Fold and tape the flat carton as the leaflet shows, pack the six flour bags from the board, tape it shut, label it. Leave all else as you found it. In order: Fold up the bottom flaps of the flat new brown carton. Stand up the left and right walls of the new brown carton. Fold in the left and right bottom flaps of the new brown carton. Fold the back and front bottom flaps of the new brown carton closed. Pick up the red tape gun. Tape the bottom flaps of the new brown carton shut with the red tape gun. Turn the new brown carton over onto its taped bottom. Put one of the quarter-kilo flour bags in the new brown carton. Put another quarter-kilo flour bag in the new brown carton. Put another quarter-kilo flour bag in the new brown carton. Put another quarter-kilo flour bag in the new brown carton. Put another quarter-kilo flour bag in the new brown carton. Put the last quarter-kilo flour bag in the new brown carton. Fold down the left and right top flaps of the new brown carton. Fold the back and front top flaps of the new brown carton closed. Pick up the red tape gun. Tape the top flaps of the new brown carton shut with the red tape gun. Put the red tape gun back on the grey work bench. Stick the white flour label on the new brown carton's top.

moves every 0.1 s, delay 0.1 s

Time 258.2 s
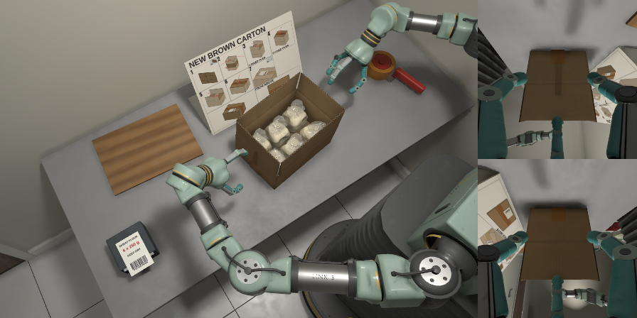C566 R583764438450574455530466411103t500440647i552530647m448529646e676709434 L495764359550574544415534540103t500560647i551470646m449470647e506714275

R494516489498501503500 L514516514503501497500
R489522484498502503500 L519521520
R482524479 L527524526502502499500
R476524474500502500500 L532524530500501500500
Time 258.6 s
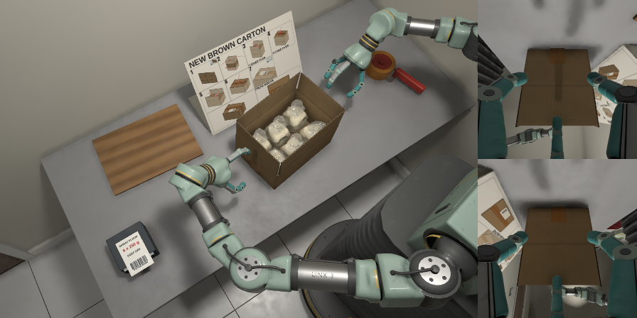C566 R582768436448572455530466411103t500440647i552530647m448529646e676713434 L498768363552572546416535542103t500560647i551470646m449470647e507718278

R471520471502501497500 L535520531498501503500
R469517469505501494500 L535516530495500506500
R471512472508500491500 L533513526492500509500
R474512474510500488500 L530512523489500512500m497499500
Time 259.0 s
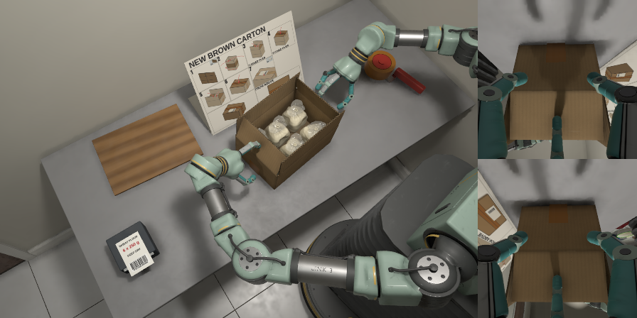C566 R574775429448573456528466410102t500440647i552530647m449529646e670716433 L507774372552573545416534542102t500560647i551470646m450471646e509722283

R479509480513500485500m498502501 L524509518487501515500
R485507485516500482500 L517506513485501518500m495497501
R490505489518500480500m496503501 L512505509483500520500m496497501
R493504491519500479500m497502501 L508504506482500522500
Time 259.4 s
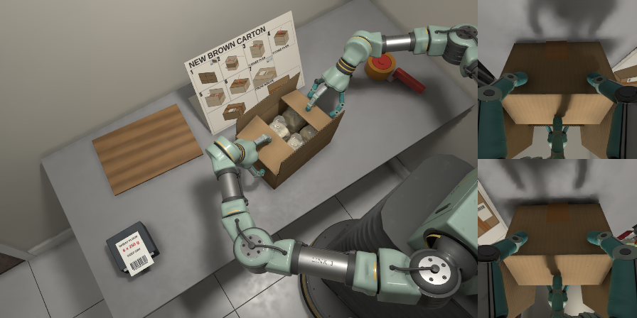C566 R567778423459584465524473407102t500440647i552530647m449529646e659712432 L514778378542584535412527539103t500560647i551470646m448470646e510720289

R495504494519500478500 L507504504481500522500
R496503496519500478500 L506503503481500522500m501500500
R497503497518500480500 L505501503482500521500
R498502498515500484500m501499500 L504497502483500519500t500503500i503499500m499499500
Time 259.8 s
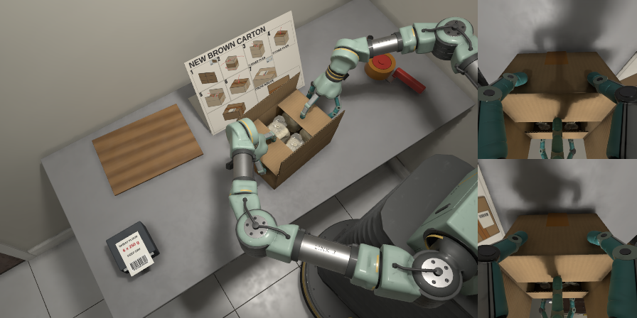C566 R565780421478596481520485403105t500440647i552530647m446532647e646703429 L516780379522596519407514535105t500560647i551470646m446469647e511713298

R501500499 L503489501486500516500
R503499500503500497500m502498500 L502479501489500513500t500505500i504498500m496498500
R506497500496500505500 L502466500493500509500t500506500i506497500m494497500
R509496500490500512500m502498500 L502455500t500503500i503498500m495498500
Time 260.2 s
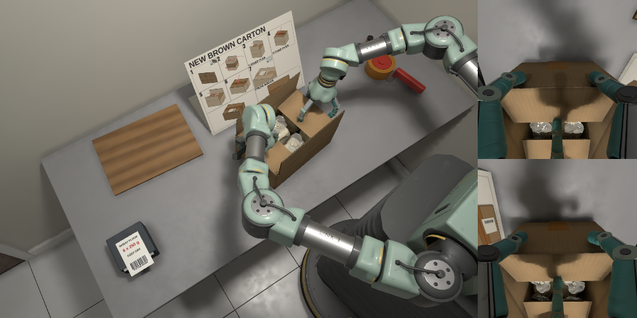C566 R564780421491599492519494402105t500440647i552530647m446531647e637698425 L516778379505600504406503534110t500563647i554469647m445468647e514706308

R511496499486500516500m503498500 L503446501t500507500i507496500m490495500
R513496498484500518500m504498500 L504442503499502502500t500502500i502498500m495497500
R513496498485500517500m504498500 L503443508501504502500t500509500i508495500m489494499
R512496497487501515500m504498501 L501449513502508503500t500503500i503498500m499499500
